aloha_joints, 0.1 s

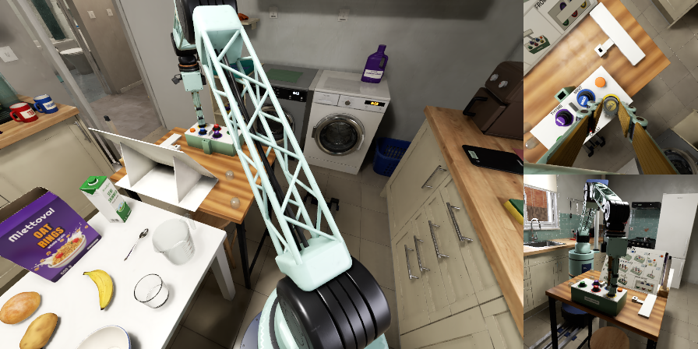R joints 18 53 60 0 67 -83, 976 -308 132, 0 0 -100, 91 -42 0, 39. Torso joints 85. Base. Camera 39 152 659, 52 -51 -69, -70 -71 0
[0.316, 0.921, 1.046, 0.004, 1.176, -1.456, 0.22, 0.085, 0.000, 0.000, 0.000]

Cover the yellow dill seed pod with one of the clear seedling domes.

[0.317, 0.923, 1.049, 0.004, 1.171, -1.457, 0.20, 0.085, 0.000, 0.000, 0.000]
